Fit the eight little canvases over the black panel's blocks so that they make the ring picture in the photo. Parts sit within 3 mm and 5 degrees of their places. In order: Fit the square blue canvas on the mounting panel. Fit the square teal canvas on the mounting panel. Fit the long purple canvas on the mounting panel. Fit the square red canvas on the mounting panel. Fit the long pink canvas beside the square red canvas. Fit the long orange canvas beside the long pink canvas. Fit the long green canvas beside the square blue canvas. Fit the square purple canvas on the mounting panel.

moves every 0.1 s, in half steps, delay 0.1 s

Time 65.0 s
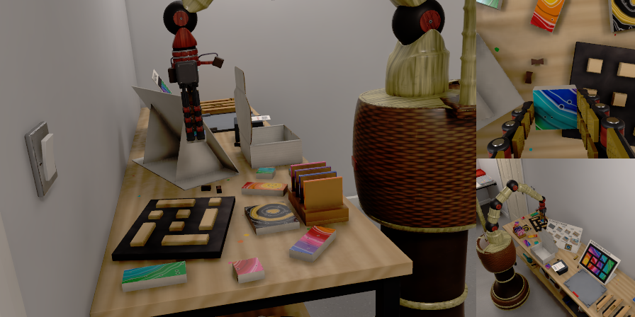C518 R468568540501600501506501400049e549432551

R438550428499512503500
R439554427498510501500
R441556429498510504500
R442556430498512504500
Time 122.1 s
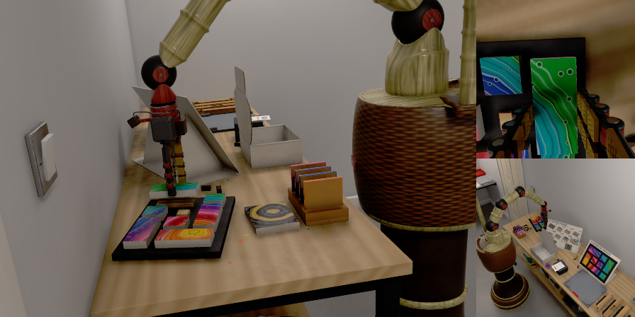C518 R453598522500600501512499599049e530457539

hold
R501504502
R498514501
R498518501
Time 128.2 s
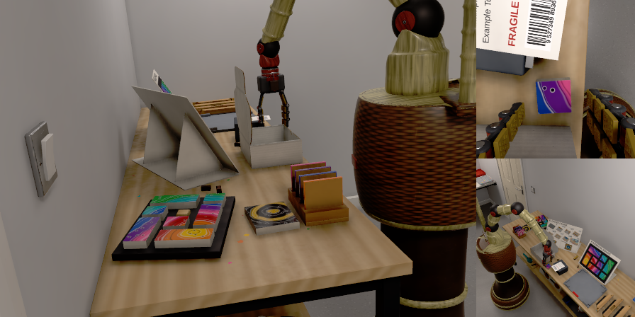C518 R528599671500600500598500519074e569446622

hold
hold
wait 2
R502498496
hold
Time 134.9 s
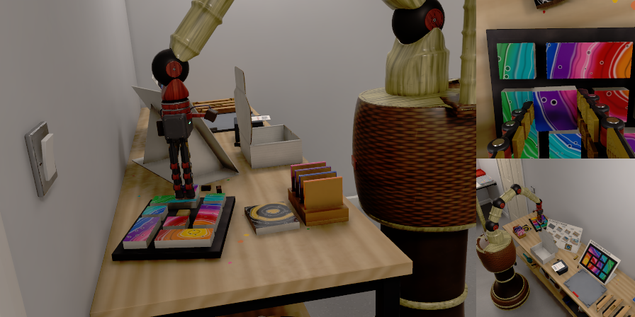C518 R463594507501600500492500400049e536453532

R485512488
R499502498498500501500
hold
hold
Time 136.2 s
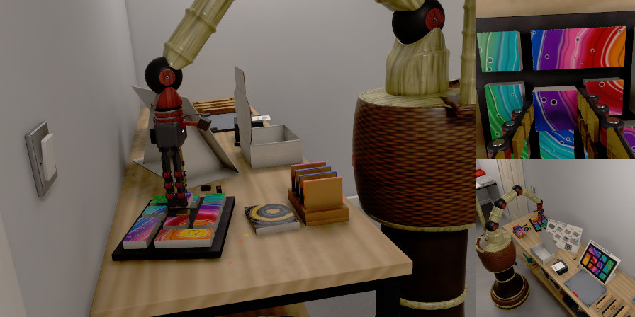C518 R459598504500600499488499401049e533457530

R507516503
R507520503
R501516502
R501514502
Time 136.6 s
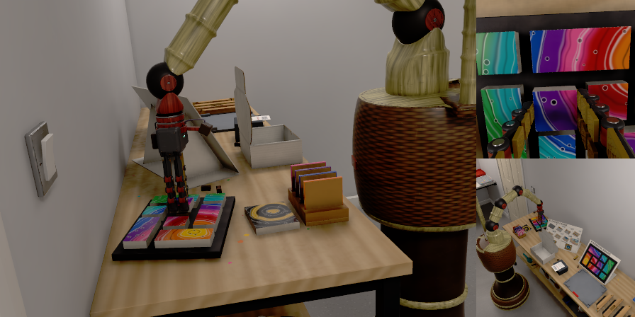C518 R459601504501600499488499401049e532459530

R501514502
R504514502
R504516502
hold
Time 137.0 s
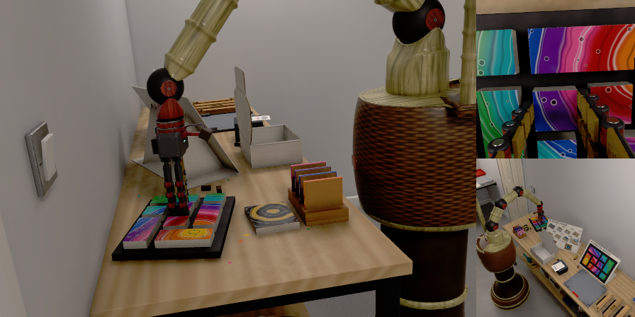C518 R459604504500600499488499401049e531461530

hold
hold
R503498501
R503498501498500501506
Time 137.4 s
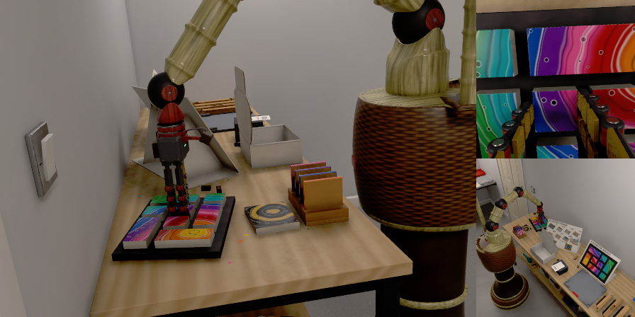C518 R459606504501600499488500401049e530462530

hold
R501498502500500500510
R501498502500500500506
hold
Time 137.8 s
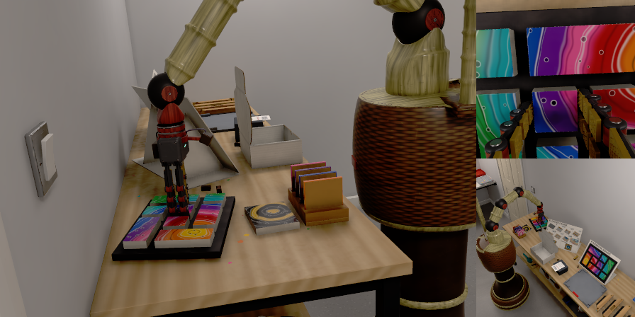C518 R459606504501600500489500401056e530463529

hold
R503490501
R503470501
R504448502500500500540
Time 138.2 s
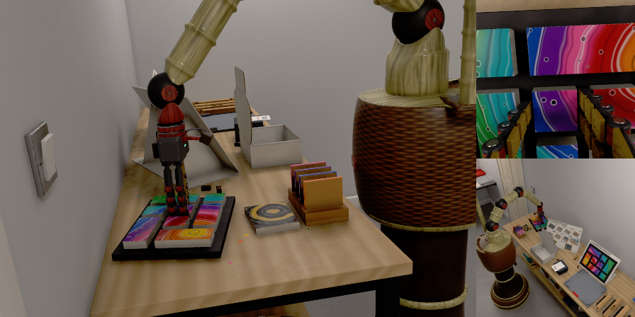C518 R459606504501600499489499401055e530462530

R508424502501500502540
R517408501500500500540
R517396501500500500540
R514394500500500500540
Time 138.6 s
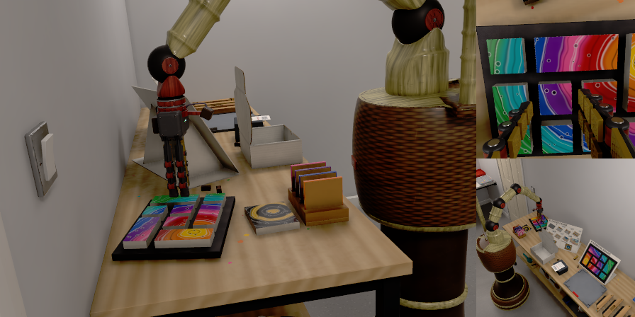C518 R461589504500600499489499401056e536452531

R516402499502500499540
R523416499501500497536
R528448499
R531476500
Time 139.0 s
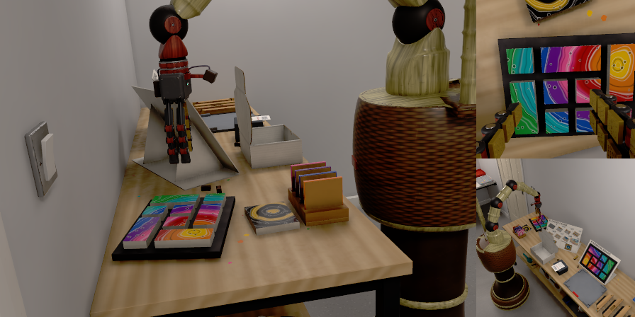C518 R465570503499600499489499401085e545440533

hold
R507496500
hold
hold
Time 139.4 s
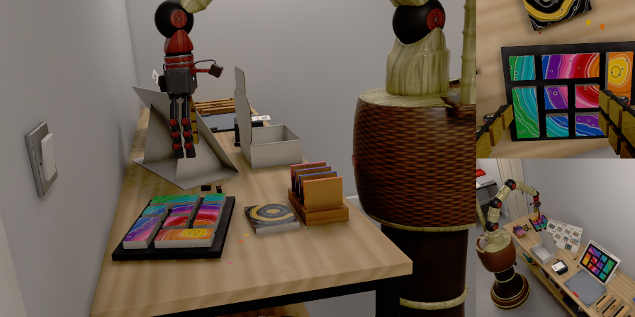C518 R468569503500600500489500401100e548437534

hold
hold
R505496504
R505494504
hold
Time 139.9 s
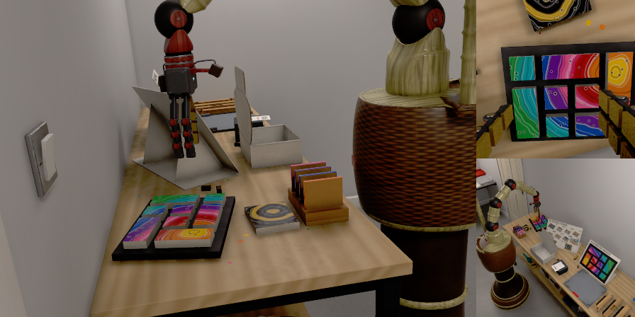C518 R468569503500600500489500401100e548437534

hold
hold
hold
hold
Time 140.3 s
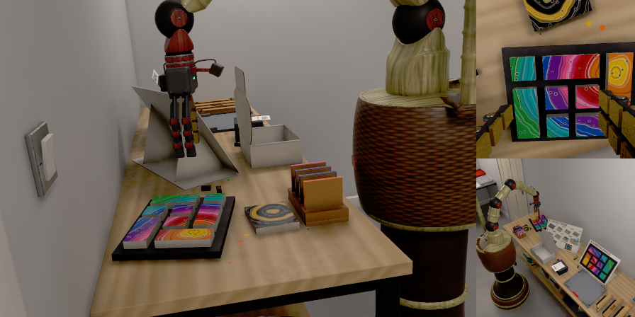C518 R468568503500600500489500401100e548436534

hold
hold
hold
hold
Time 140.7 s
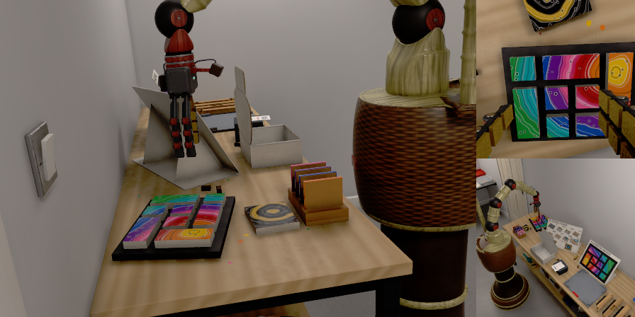C518 R468568503500600500489500401100e548436534

hold
hold
hold
hold
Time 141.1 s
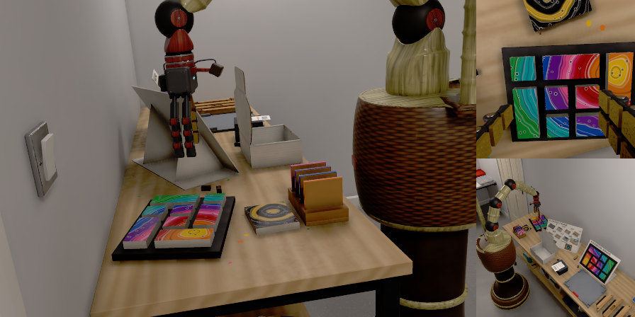C518 R468568503500600500489500401100e548436534

done
